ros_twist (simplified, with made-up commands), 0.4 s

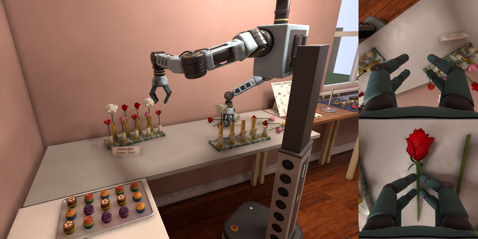R 412 -191 824, -15 20 -97, 90 -39 -22, 1, tips 19 -9 131, 19 9 132, -19 9 131, -19 -10 131. L 492 398 1135, 0 0 -100, 81 59 0, 35, tips 18 25 131, 19 -26 131, -19 -25 131, -19 26 131. Base. Camera -356 1134 1442, 65 -67 -35, -72 -69 -3

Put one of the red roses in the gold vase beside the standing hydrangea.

right_twist: {linear: {x: -0.006, y: 0.018, z: 0.124}, angular: {x: 0.32, y: -0.17, z: -0.01}}
right_gripper: {position: 0.000}
right_thumb: {thumb_x: 0.000, thumb_y: 0.000, thumb_z: 0.000}
right_index: {index_x: 0.000, index_y: 0.000, index_z: 0.000}
right_middle: {middle_x: 0.000, middle_y: 0.000, middle_z: 0.000}
right_ring: {ring_x: 0.000, ring_y: 0.000, ring_z: 0.000}
left_twist: {linear: {x: 0.000, y: 0.000, z: 0.000}, angular: {x: 0.00, y: 0.00, z: 0.00}}
left_gripper: {position: 0.035}
left_thumb: {thumb_x: 0.000, thumb_y: 0.000, thumb_z: 0.000}
left_index: {index_x: 0.000, index_y: 0.000, index_z: 0.000}
left_middle: {middle_x: 0.000, middle_y: 0.000, middle_z: 0.000}
left_ring: {ring_x: 0.000, ring_y: 0.000, ring_z: 0.000}
cmd_vel: {linear: {x: 0.000, y: 0.000}, angular: {z: 0.000}}
